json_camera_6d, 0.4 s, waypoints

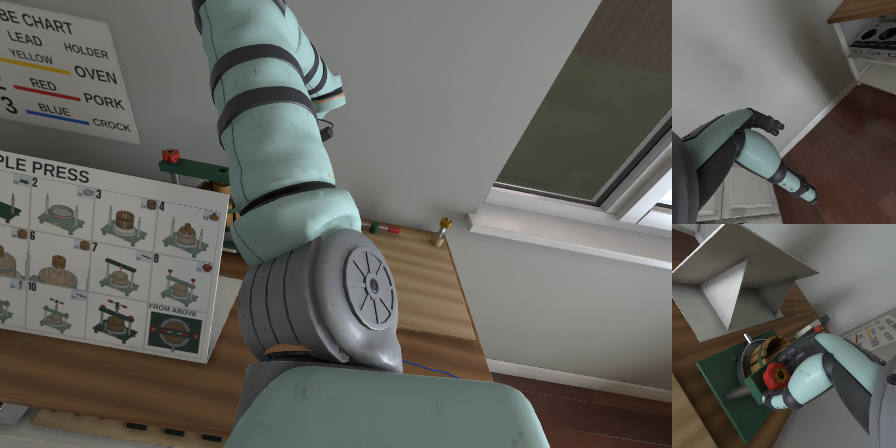R -145 -118 649, -17 77 62, -97 -2 -25, 44, tips 13 11 104, 18 67 106, 3 67 105. L -391 447 -222, -16 77 62, 98 18 3, 81, tips 13 10 103, 18 -89 104, 3 -89 105. Base. Head -85 38. Camera 1343, 17 -77 -62
{"right": {"position": [-0.145, -0.118, 0.649], "rotation": [0.178, 0.639, -0.748, -0.969, -0.017, -0.245], "gripper": 0.044, "thumb": [0.013, 0.011, 0.104], "index": [0.018, 0.067, 0.106], "middle": [0.003, 0.067, 0.105]}, "left": {"position": [-0.391, 0.447, -0.222], "rotation": [0.089, -0.615, 0.784, 0.983, 0.183, 0.032], "gripper": 0.081, "thumb": [0.013, 0.010, 0.103], "index": [0.018, -0.089, 0.104], "middle": [0.003, -0.089, 0.105]}, "base": [0.000, 0.000, 0.000], "head": [-1.483, 0.663]}

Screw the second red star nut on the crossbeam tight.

{"right": {"position": [-0.144, -0.118, 0.649], "rotation": [0.417, 0.621, -0.664, -0.892, 0.139, -0.430], "gripper": 0.031, "thumb": [0.013, 0.018, 0.104], "index": [0.018, 0.060, 0.105], "middle": [0.003, 0.062, 0.105]}, "left": {"position": [-0.390, 0.446, -0.222], "rotation": [0.089, -0.614, 0.784, 0.982, 0.184, 0.033], "gripper": 0.081, "thumb": [0.013, 0.010, 0.103], "index": [0.018, -0.089, 0.104], "middle": [0.003, -0.089, 0.105]}, "base": [0.000, 0.000, 0.000], "head": [-1.482, 0.663]}
